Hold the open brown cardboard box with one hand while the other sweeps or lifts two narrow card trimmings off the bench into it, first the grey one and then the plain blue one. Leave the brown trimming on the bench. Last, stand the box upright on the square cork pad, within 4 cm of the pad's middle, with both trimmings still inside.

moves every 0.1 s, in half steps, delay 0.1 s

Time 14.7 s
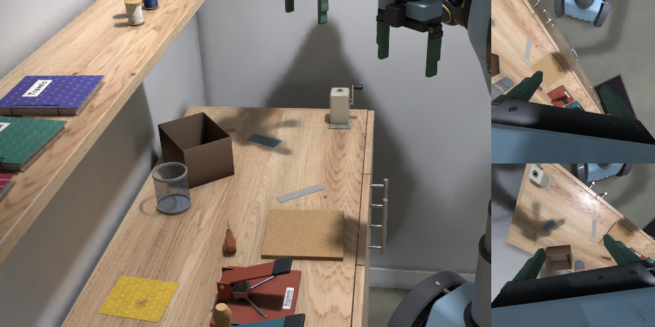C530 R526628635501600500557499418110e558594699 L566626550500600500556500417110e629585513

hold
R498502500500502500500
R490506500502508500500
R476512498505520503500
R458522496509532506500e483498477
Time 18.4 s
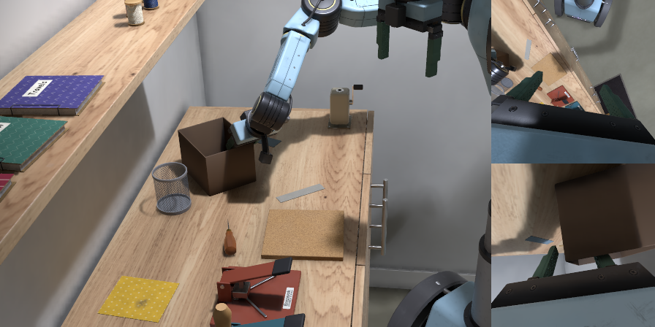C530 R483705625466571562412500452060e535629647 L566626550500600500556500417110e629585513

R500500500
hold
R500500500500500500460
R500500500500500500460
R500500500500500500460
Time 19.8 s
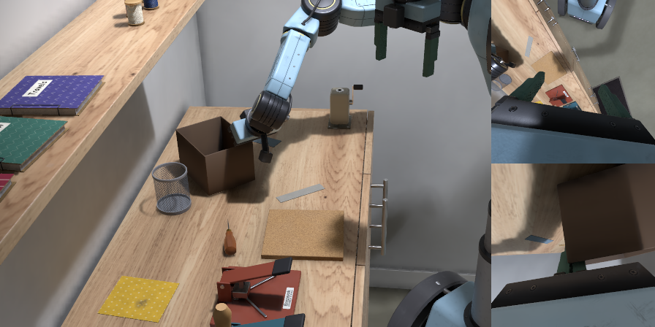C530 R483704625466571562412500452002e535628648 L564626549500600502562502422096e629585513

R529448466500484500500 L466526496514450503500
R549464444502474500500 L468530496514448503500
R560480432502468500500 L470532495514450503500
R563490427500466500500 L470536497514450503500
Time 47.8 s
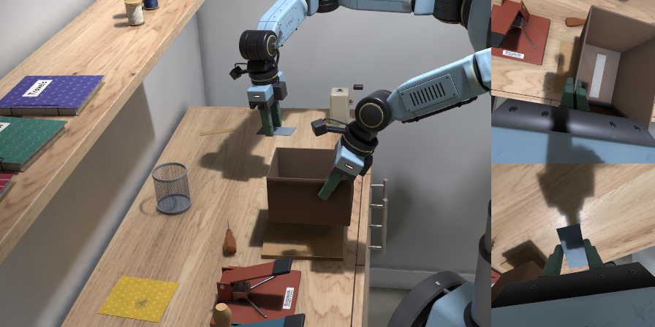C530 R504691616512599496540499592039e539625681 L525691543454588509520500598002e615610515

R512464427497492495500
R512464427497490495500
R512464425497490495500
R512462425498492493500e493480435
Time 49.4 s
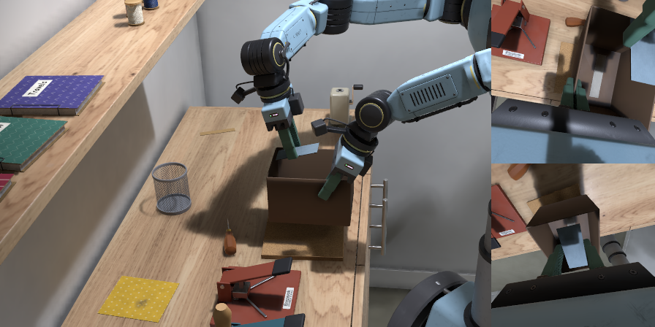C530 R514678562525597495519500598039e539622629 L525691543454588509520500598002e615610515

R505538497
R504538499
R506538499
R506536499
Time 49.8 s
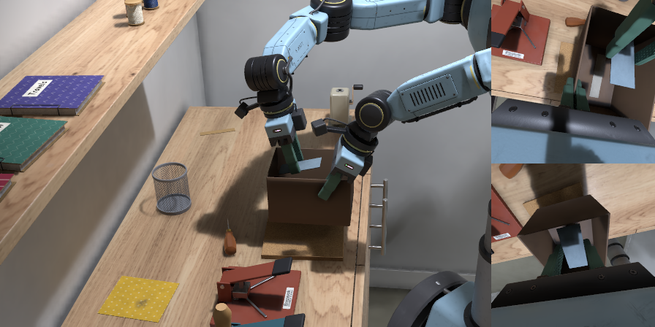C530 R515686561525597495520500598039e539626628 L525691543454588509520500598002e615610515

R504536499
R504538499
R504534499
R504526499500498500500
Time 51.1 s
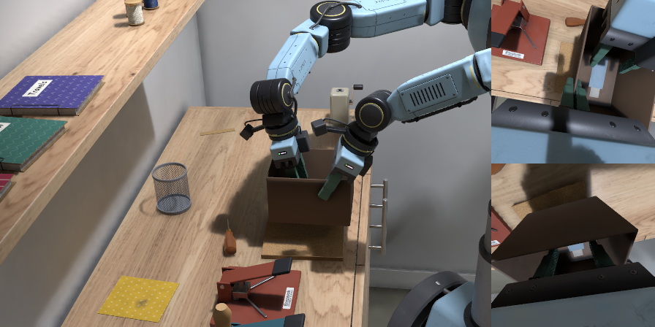C530 R517697561525597495519500598058e539632628 L525691543454588509520500598002e615610515

R496474501
R493450502
R489426501
R484414508 L496502493500498500500
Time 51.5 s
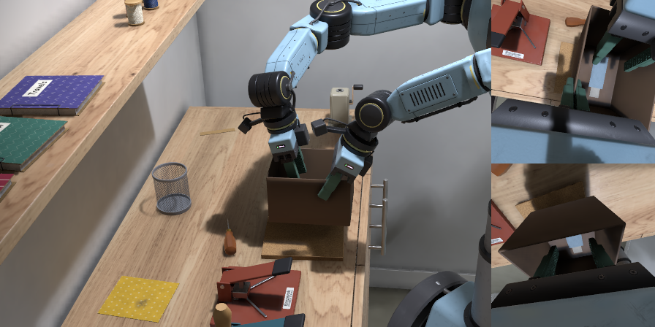C530 R516692561525597495519500598058e538629629 L525691543454588509520500598002e615610515

R479414518 L489506479500494500500
R471432536 L483518469500492500500
R459456558 L482536471500492500500
R451474574500502498500 L488546481
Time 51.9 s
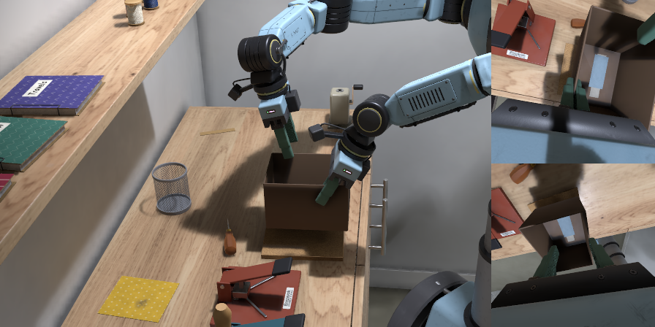C530 R511674565525597495519500598058e538621631 L523693539453588507516500599002e614613515

R450480578 L494538490e495540495
R457482566 L499524496e499526494
R470486546 L500516498e501516496
R483492529 L500508500
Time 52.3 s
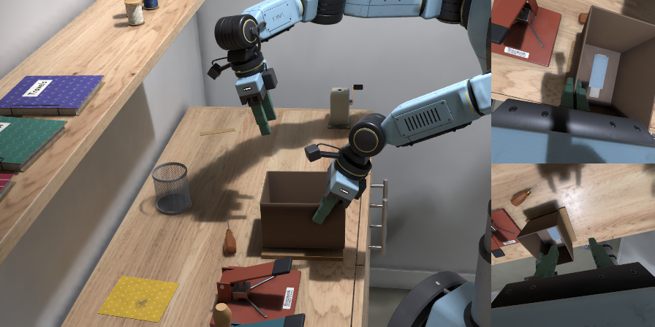C530 R500669581526597495519500598058e537619639 L521701536454588506514500599002e613621515

hold
R498500501
hold
hold
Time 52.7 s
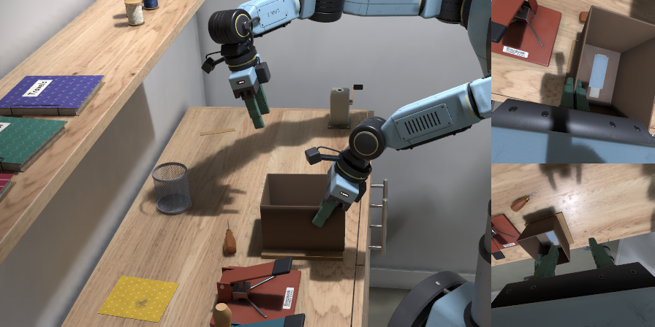C530 R498668584526597495519500598058e536619640 L521702536453588506514500599002e613622515

L500502502
L500506502
L500508500
L502510499
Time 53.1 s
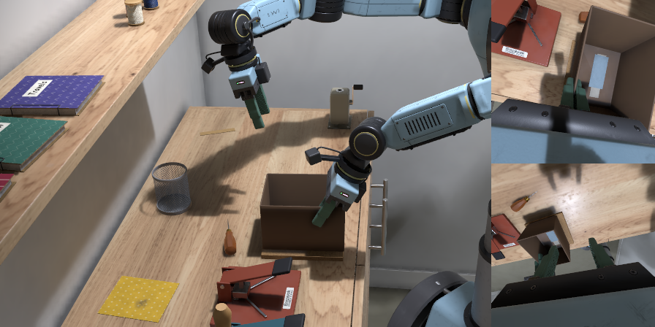C530 R498668584525597495519500598058e536619640 L521702537453588507514500599002e613622515

L500500500
hold
L500500500
hold
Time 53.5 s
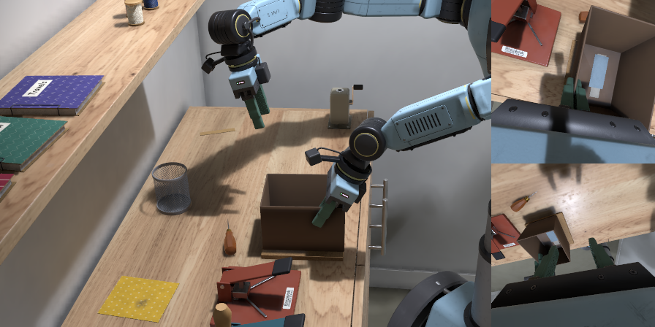C530 R498668584525597495519500598058e536619640 L521702536453588507514500599002e613622515

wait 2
L500500500500500500540
L500500500500500500540
L500500500498500500540
L500500500498500500527
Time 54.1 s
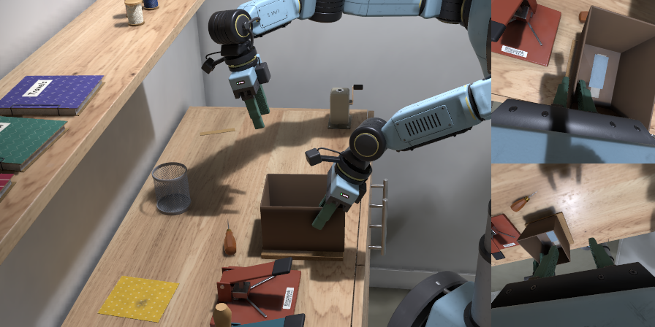C530 R498668584525597495519500598058e536619640 L521702536453588507514500599025e613622515

hold
hold
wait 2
L500496500
L500482500
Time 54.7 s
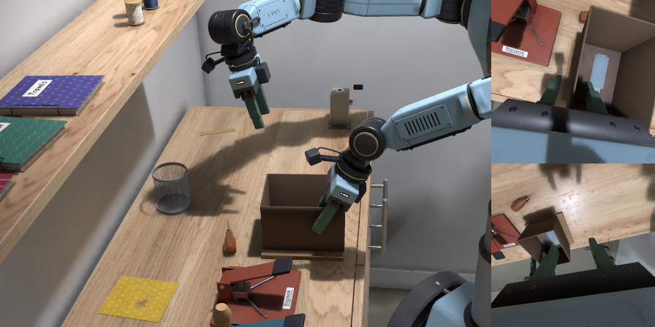C530 R498668584525597495519500598058e536619640 L521702536453588506514500599045e613622515

L500462500
L502440500
L506428501
L520424503
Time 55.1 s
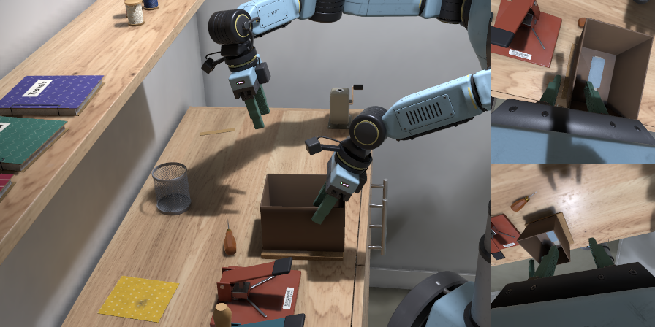C530 R498668584525597495519500598058e536619640 L521695536453588506514501599045e614617514

L536430503
L548438506
L552448507
L542462506
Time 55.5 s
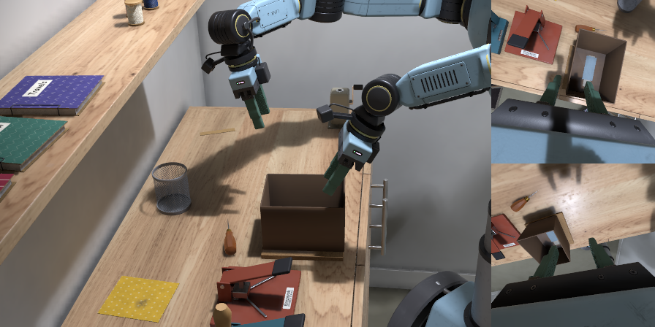C530 R498668584526597495519500598058e536619640 L528679537453588506514501599045e620604510

L526476502
L512490501
L504498501502500500500
hold
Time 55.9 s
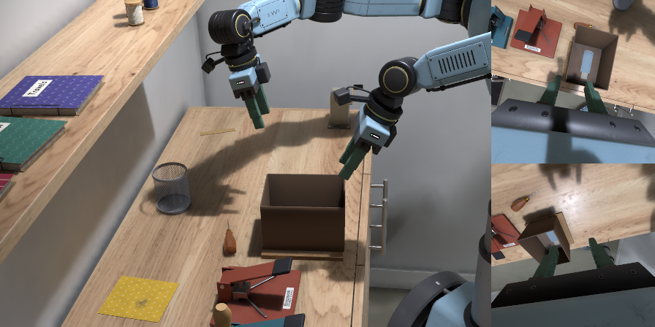C530 R498668584526597495519500598058e536619640 L535673538453588506514501599045e625598507

hold
hold
hold
hold
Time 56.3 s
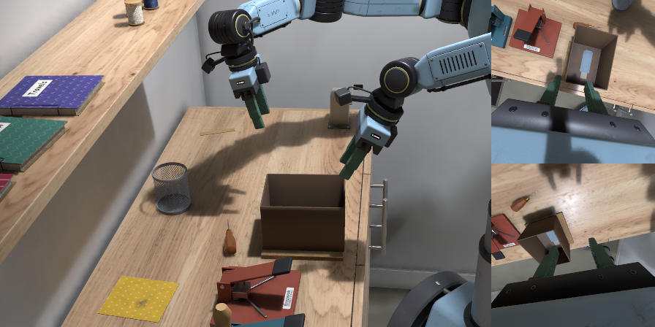C530 R498668584525597495519500598058e536619640 L535673538453588507514500599045e625598507

hold
hold
hold
hold
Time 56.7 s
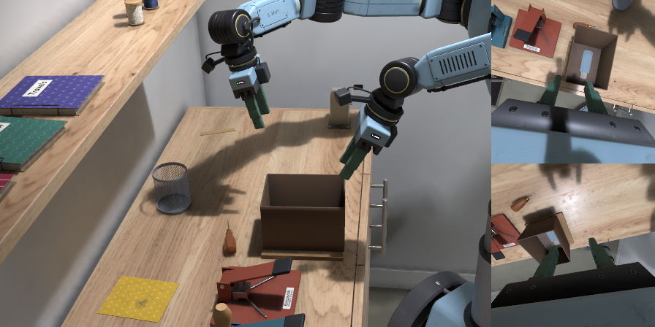C530 R498668584525597495519500598058e536619640 L535673538453588507514500599045e625598507

done
